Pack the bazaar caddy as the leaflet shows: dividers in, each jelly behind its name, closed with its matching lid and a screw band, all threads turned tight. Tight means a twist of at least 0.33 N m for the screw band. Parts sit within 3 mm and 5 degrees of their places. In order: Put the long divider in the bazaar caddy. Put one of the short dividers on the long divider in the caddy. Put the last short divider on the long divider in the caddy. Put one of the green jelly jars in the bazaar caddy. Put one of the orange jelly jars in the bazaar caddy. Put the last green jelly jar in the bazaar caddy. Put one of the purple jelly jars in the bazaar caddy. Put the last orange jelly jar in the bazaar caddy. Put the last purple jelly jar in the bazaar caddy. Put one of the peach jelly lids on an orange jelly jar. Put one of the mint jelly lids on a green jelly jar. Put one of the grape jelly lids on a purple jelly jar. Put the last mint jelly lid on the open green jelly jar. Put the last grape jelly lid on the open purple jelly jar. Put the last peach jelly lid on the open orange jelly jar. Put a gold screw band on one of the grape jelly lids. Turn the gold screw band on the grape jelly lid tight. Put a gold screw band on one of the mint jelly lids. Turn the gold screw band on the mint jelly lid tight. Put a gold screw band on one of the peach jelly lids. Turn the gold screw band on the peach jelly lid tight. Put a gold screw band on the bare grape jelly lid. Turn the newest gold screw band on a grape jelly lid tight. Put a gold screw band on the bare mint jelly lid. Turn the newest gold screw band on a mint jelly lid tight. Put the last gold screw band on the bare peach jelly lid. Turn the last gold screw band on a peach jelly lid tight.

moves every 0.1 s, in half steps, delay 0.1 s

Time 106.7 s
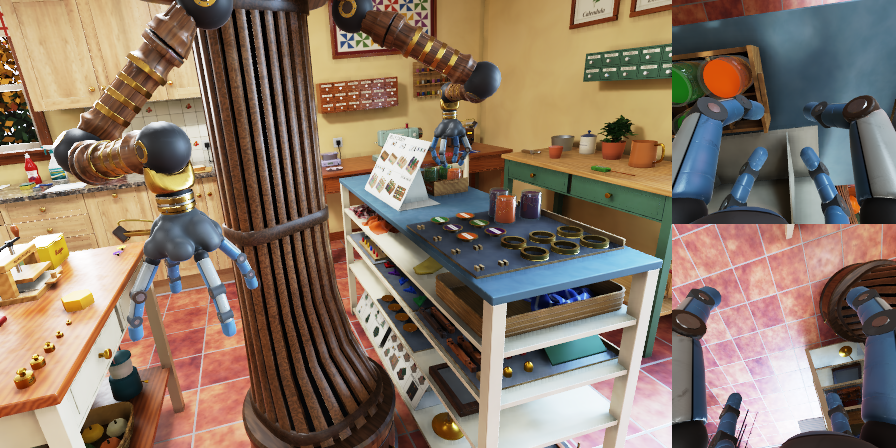C519 R428589407500600500574500568195t500390679i609500679m500609679r391500679e350525476 L615588670501600501578500438074t500547679i547500679m500453679r453500679e608506566

L533492386496510502500e473484400
L533492386498510501500e469480400
L531492387498510501500e465476401
L531492387498510501500
L532492388498510501500
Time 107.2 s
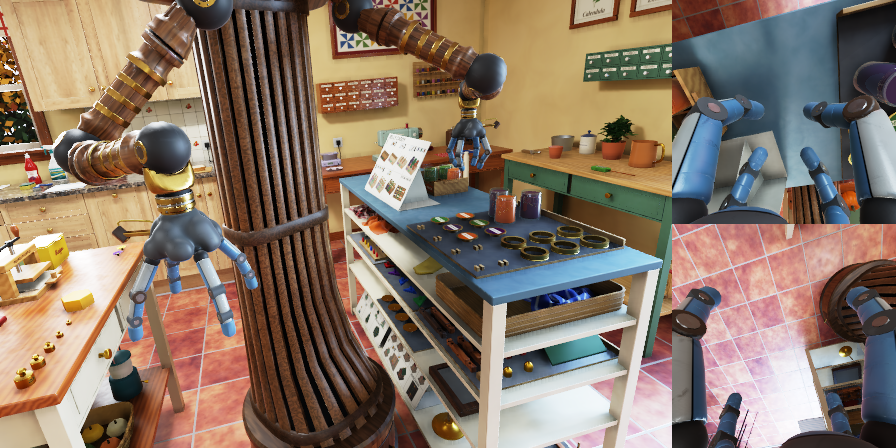C519 R428589407500600500574500568195t500390679i609500679m500609679r391500679e350525476 L624585638501600501572500431074t500547679i547500679m500453679r453500679e600502538

L534492388498510501500
L532492388498510501500
L530496394498508501500e456470433
L528500404498508501500e461472443
L523510429500508500500
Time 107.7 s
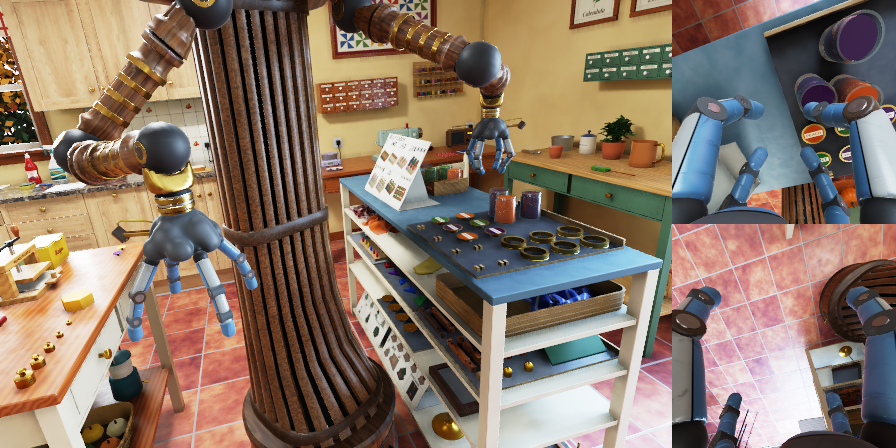C519 R427589407500600500574500568195t500390679i609500679m500609679r391500679e350525476 L633584606500600500566500425074t500547679i547500679m500453679r453500679e587495515

L515520453
L507522479
L503520496
L501512502
hold
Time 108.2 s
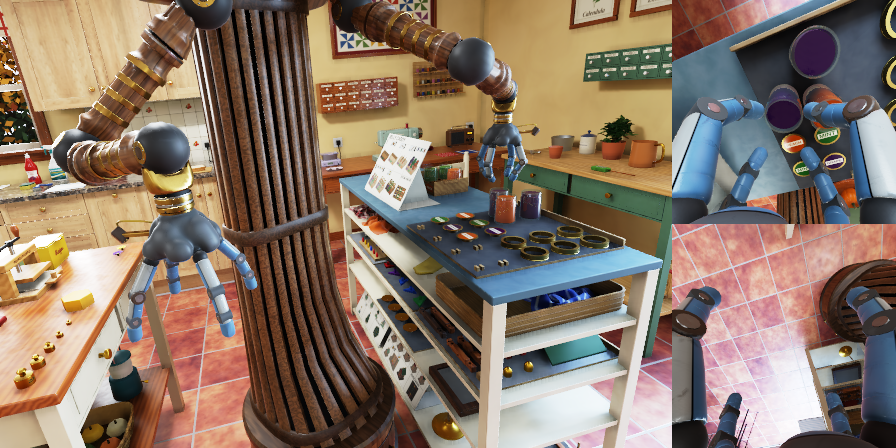C519 R427590407500600500574500568195t500390679i609500679m500609679r391500679e350525476 L637588594500600501563501422074t500547679i547500679m500453679r453500679e581495510

hold
hold
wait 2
L501500506
hold
hold
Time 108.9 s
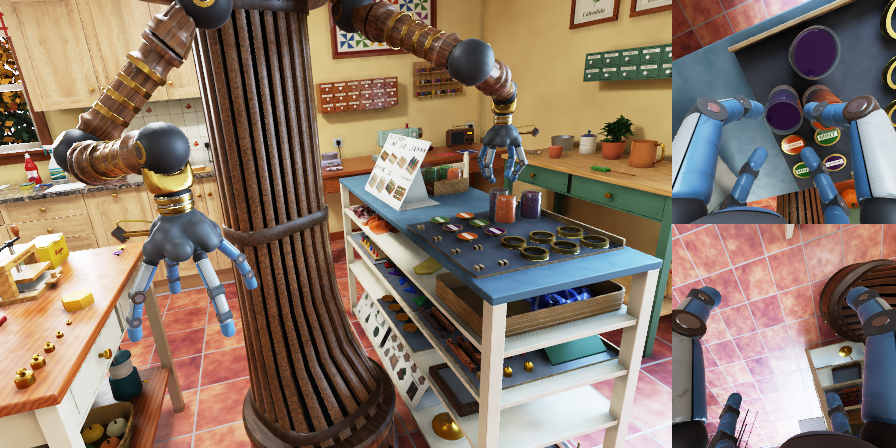C519 R427590407500600500574500568195t500390679i609500679m500609679r391500679e350525476 L637588594500600501563500422074t500547679i547500679m500453679r453500679e581495510

hold
L501510502
L499524503498502501500
L500540504
L500552504
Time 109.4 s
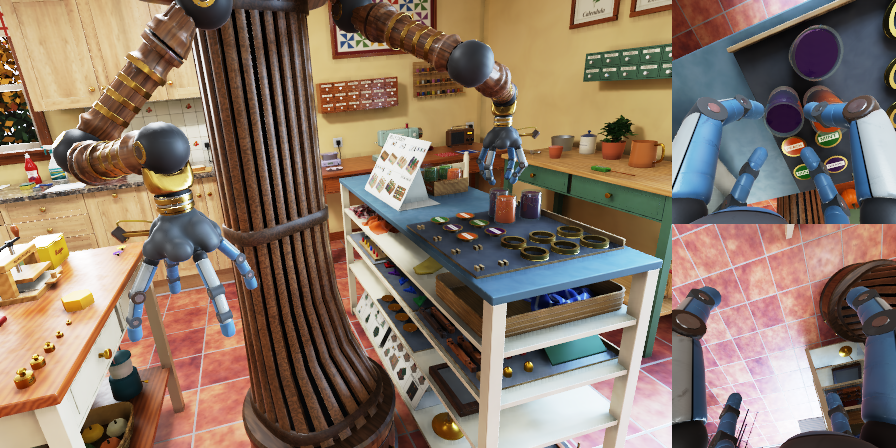C519 R427590407500600500574500568195t500390679i609500679m500609679r391500679e350525476 L637591594500600500563500422074t500547679i547500679m500453679r453500679e581496511

L499556503
L499550503
L499532503
L498518501
hold
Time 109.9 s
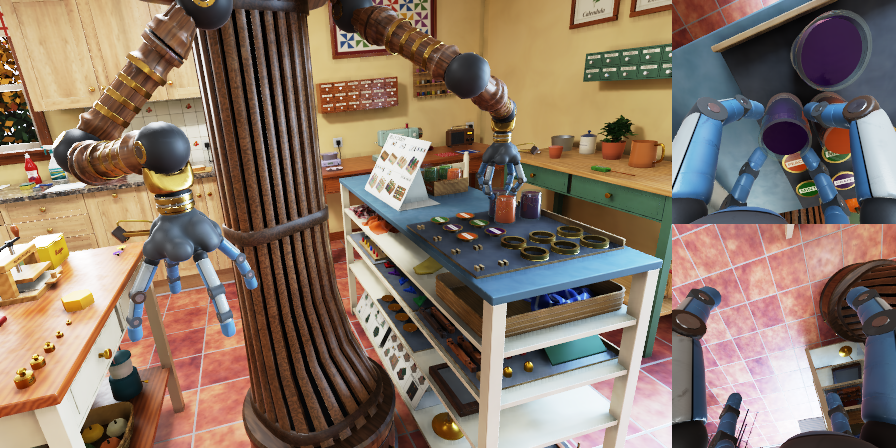C519 R427589407500600500574500568195t500390679i609500679m500609679r391500679e350525476 L637604595499600500562500422074t500547679i547500679m500453679r453500679e580503514

hold
hold
Lt500495500i494500500m500505500r505500500
Lm500510500r510500500
Lt500495500i494500500m500505500r505500500
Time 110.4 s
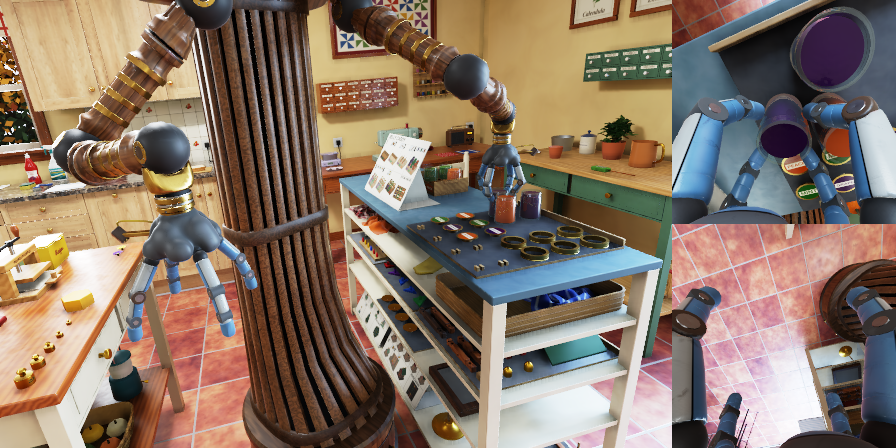C519 R427589407500600500574500568195t500390679i609500679m500609679r391500679e350525476 L637605594500600500562500422070t500544679i545500679m500455679r455500679e580503514

Lt500499500i494500500m500505500r505500500
Lt500495498i493500497m500506497r506500497
Lt500487495i482500493m500518493r518500493
Lt500480491i472500487m500527487r528500487
Lt500479491i470500486m500529487r529500487
hold
Li471501487
Lr528501487
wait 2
L502484504
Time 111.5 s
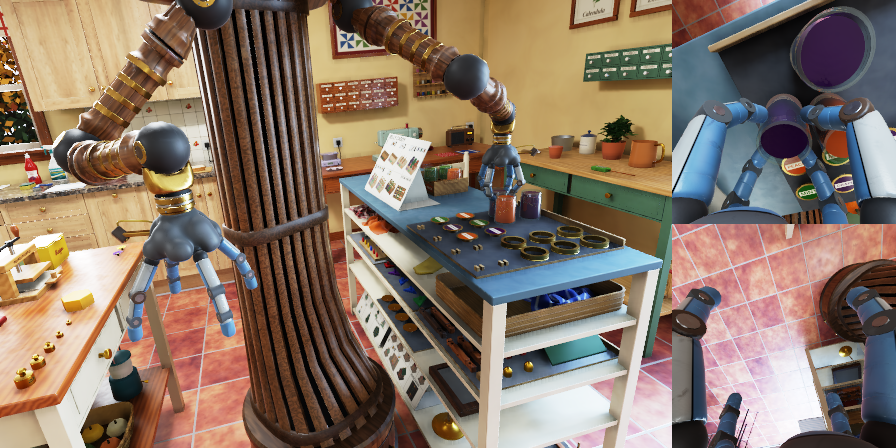C519 R427589407500600500574500568195t500390679i609500679m500609679r391500679e350525476 L637605594500600500562500422061t500541678i541500679m500460678r460500678e580503514

L500468504e505482491
L498448514e511474490
L494432529500498500500e519474497
L492436557500496500500e530482516
L488450584500494500500e544492539
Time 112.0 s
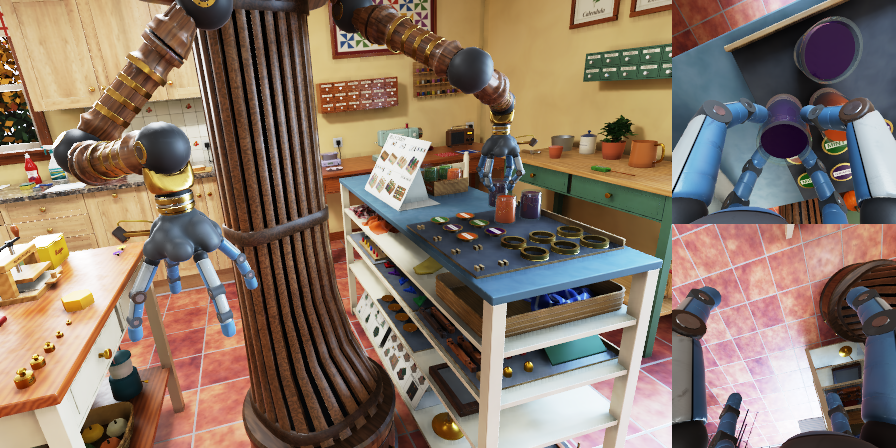C519 R428590407500600500574500568195t500390679i609500679m500609679r391500679e350525476 L637595597500600500563500422061t500541678i541500679m500460678r460500678e582499513

L485464605500492500500e552502557
L484474617500492500500e557508570
L483476620500492500500e557510579
L483476620500492500500e554508583
L482476618500492500500e549506587
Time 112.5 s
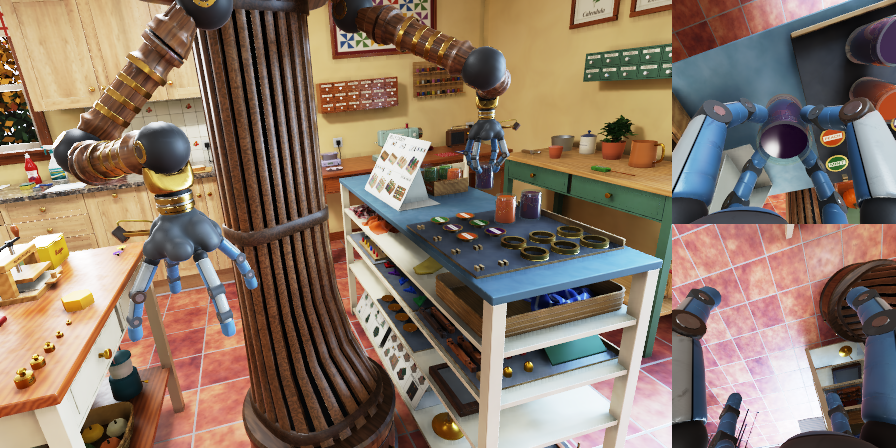C519 R428589407500600500574500568195t500390679i609500679m500609679r391500679e350525476 L633585625500600500568500426061t500541678i541500679m500460678r460500678e596499530

L481476616500490500500e547504591
L481476616502490499500e543500592
L480476619502492499500e539498597
L482474618502492499500e534496601
L481476616502492499500e530494601
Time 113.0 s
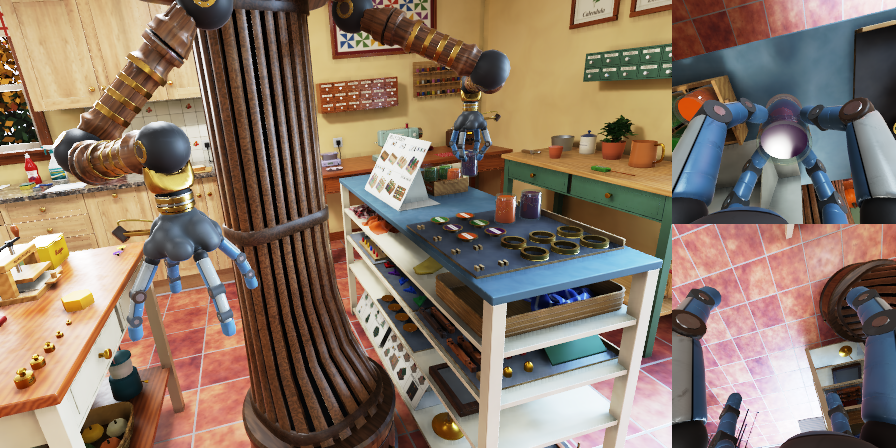C519 R428589407500600500574500568195t500390679i609500679m500609679r391500679e350525476 L628580658500600500574500432061t500541678i541500679m500460678r460500678e610500557

L481478616502492499500e524492604
L479482617502492499500e517492607
L479488617502492499500e512490610
L481492616502492499500e505488611
L482492618501490497500e497488613
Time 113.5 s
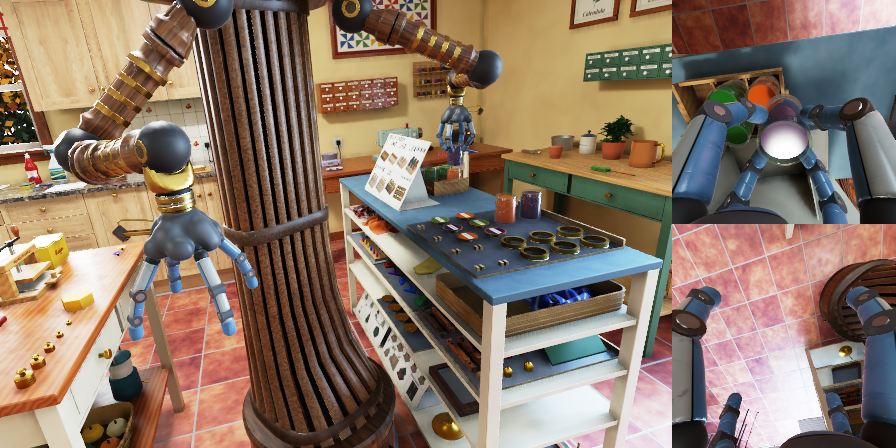C519 R428589407500600500574500568195t500390679i609500679m500609679r391500679e350525476 L624576690499600499579500438061t500541678i541500679m500460678r460500678e616498588

L482494618501490497500e490486612
L479496617504492498500e486484612
L480498614504492498500e478484609
L482510600501492497500e471490599
L488524584503494496500i471501487m501527488r528502487e468498585
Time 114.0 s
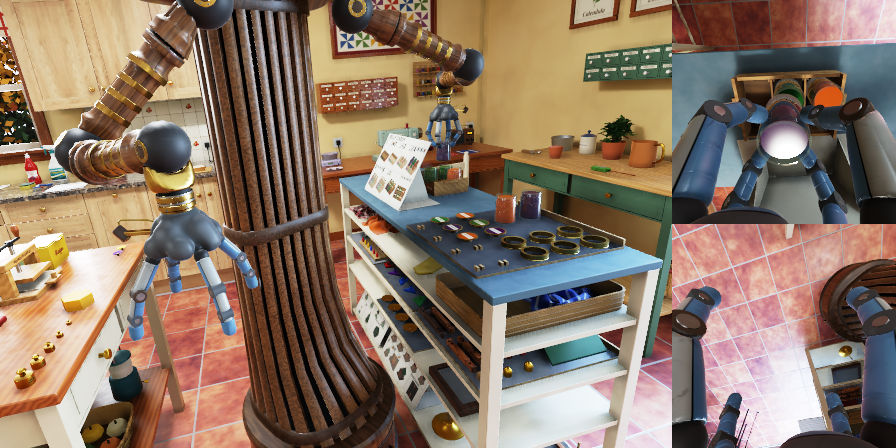C519 R428589407500600500574500568195t500390679i609500679m500609679r391500679e350525476 L619576723499600499584500445061t500541678i541500679m500460678r460500678e612494621

L492538555e472508556
L496544529504498498500e477514536
L498536510
L500520500
L501506497
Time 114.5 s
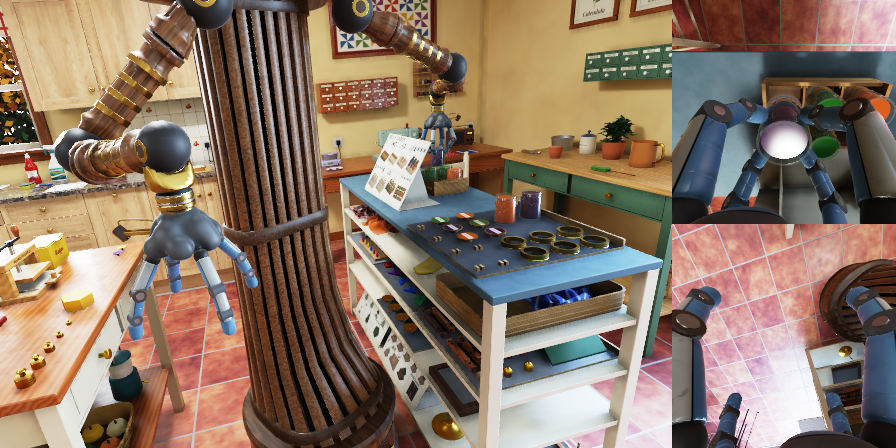C519 R428589407500600500574500568195t500390679i609500679m500609679r391500679e350525476 L617586737499600499586500448061t500541678i541500679m500460678r460500678e605495636

hold
hold
L497496499
hold
hold
L496494497
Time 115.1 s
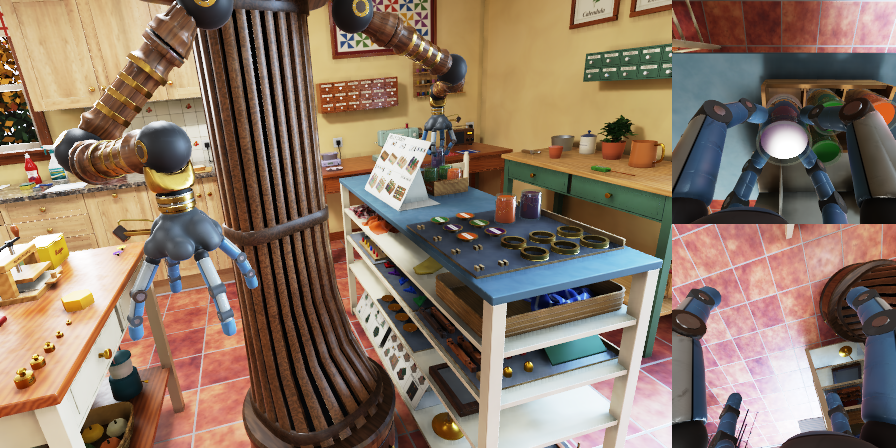C519 R428589407500600500574500568195t500390679i609500679m500609679r391500679e350525476 L617588737500600500586500448061t500541678i541500679m500460678r460500678e604496636

hold
L496494497
hold
hold
hold
L496502500
